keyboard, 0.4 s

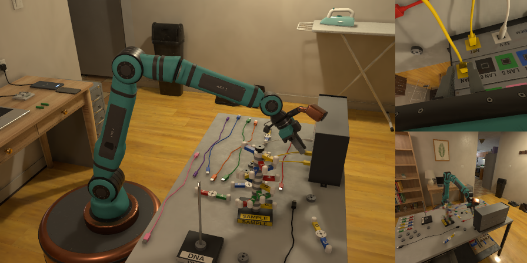R 392 767 1225, 58 79 -21, 33 0 94, 24. Base. Camera 897, -1 49 87, 100 2 0

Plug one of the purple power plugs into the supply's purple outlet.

> a89 r4 w6 k2 e19 l3
